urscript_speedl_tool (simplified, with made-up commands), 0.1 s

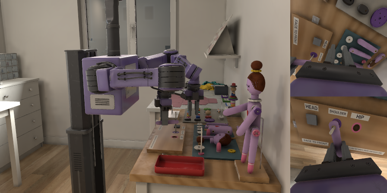R 84 365 1261, -2 100 5, 16 5 -99, 22. L 242 351 1367, 0 100 0, 100 0 7, 24. Base. Camera 438, 0 19 98, 100 2 0

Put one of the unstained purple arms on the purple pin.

right: speedl(in_tool([0.001, 0.004, 0.101, 0.00, 0.00, 0.00]), a=5)
right: rq_move(254)
left: speedl(in_tool([0.000, 0.000, 0.000, 0.00, 0.00, 0.00]), a=5)
left: rq_move(190)
set_base([0.000, 0.000, 0.00])
